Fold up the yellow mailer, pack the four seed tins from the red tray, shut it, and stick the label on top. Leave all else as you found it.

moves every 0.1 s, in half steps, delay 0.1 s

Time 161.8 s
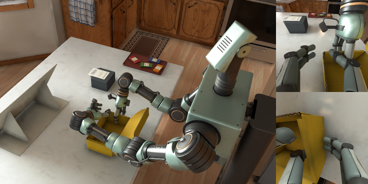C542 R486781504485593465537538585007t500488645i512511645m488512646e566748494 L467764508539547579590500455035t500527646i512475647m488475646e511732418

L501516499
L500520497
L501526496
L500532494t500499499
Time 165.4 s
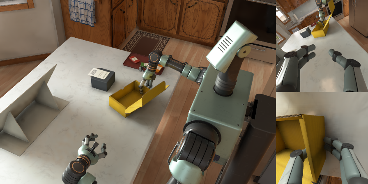C542 R522781565474593473565538566007t500487645i512511645m488512646e607735543 L469746438526536589579545459034t500526645i512475647m488475646e522744349

L533500454514504520500
R501498499 L533500456515504518500
L533498456515502518500
Ri500496499m500495497 L534498455514502520500
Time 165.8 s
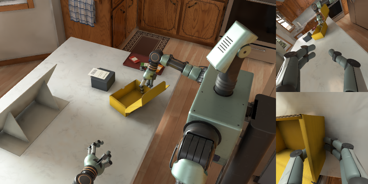C542 R522781566473593473565538566007t500487645i512511645m488512646e607734544 L476745429524530592570560462034t500526645i512475647m488475646e528736332

L534498455514504520500
L534498455515504521500
L531500458514502520500
L521500473508502511500
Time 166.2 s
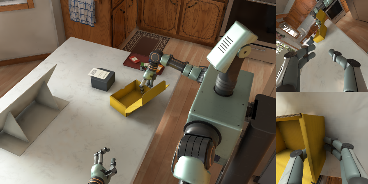C542 R522781566473593473565538566007t500487645i512511645m488512645e608734544 L482745420522524595560573468034t500526645i512475647m488475646e532721316

hold
hold
hold
hold
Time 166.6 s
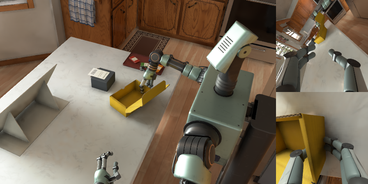C542 R522781566473593473565538566007t500487645i512511645m488512645e607734544 L485745417521522595556577470034t500526645i512475647m488475646e532713312

hold
L504498499
hold
L504498499
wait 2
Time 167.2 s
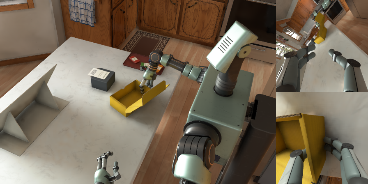C542 R522781566473593473565538566007t500487645i512511645m488512645e607734544 L485745417521522595556577470034t500526645i512475647m488475646e532713311

hold
Rt500504498i500498499m500497499
Rt500499500i500499500m500499500
Rt500498500i500502500m500502500
Rt500498500i500503500m500503500
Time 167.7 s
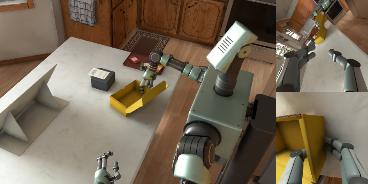C542 R522781566473593473565538566009t500486645i512511645m488512645e607734544 L485745417521522595556577470034t500526645i512475647m488475646e532713311

Rt500497500i500505500m500505500
Rt500491500i500509501m500509501
Rt500483500i500517501m500517501
Rt500481500i500519501m500520501
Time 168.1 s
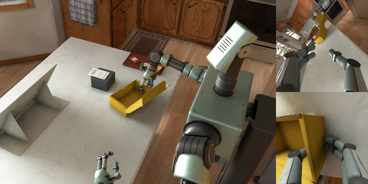C542 R522781566473593473565538566021t500480646i512518646m488518645e607734544 L485745417521522595556577470034t500526645i512475647m488475646e532713311

Ri500516501m500515501
R503498500m500510501
Rt500497500i500508501m500508501
Ri500508501m500508501
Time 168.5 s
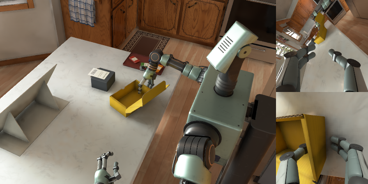C542 R522781566473593473565538566051t500464646i512532646m488532646e607734544 L485745416521522595556577470034t500526645i512475647m488475646e532713311

Ri500508501m500508501
Ri500509500m500508501
R504502501m500508501
R504496501499498499500i500509500m500508501
R501482499m500508501
R497460494m500506500
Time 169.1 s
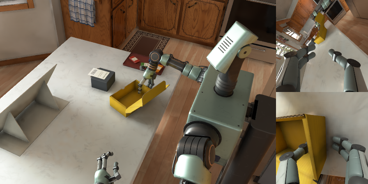C542 R522780566474593473564538567057t500463646i512538646m488537647e607734544 L485745416521522595556577470034t500526645i512475647m488475646e532713311

R497440491499498501500i500497501m500499500
R497428491496500504500i500495501m500495500
R496428493496500504500i500494500m500495500
R497430494497500503500
